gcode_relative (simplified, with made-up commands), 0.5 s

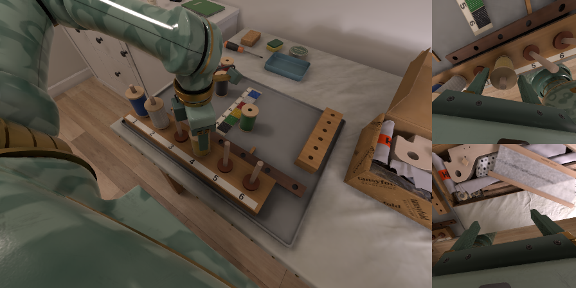R 537 -430 323, 0 0 -100, 0 -100 0, 110. L 369 220 126, -1 2 -100, -59 -81 -1, 62. Base. Head 36 57. Camera 194 41 463, 44 32 -84, 59 -80 0

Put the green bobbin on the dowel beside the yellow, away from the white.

T2 G91 G1 X56.5 Y-12.9 Z31.4 A-0.1 B0.0 C9.3 S62.2
